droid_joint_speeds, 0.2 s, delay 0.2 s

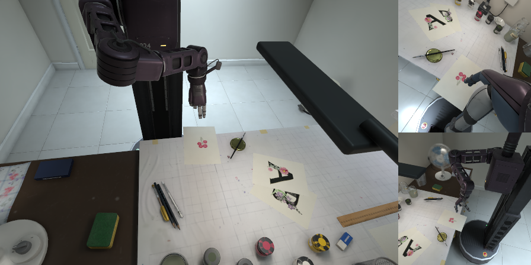R joints 86 -10 -107 118 -113 81 -38, 235 166 154, -45 18 -87, 88 -9 -47, 81, tips 13 -10 103, 20 88 105, 5 90 105, -8 34 55, -18 33 50. Torso joints 683. Camera 816 5 650, -65 18 -74, 19 98 8

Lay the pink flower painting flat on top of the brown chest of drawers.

[-0.26, 0.29, 0.01, 0.13, -0.21, -0.07, 0.20, 0.31, 0.000, 0.017, 0.004, 0.000, -0.018, 0.004, 0.000, -0.023, 0.001, 0.000, 0.000, 0.000, 0.000, 0.000, 0.000, 0.002]
